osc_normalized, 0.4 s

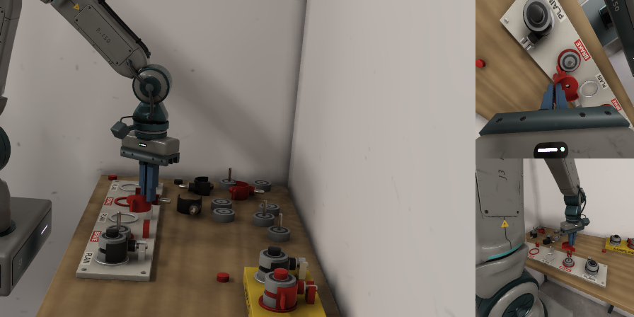R 412 -15 105, 1 0 -100, -86 52 -1, 4. Camera 534 -1403 543, 4 97 -24, 100 -2 8

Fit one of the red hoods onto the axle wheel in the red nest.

[-0.103, -0.069, -0.011, -0.001, -0.004, 0.226, 1.00]
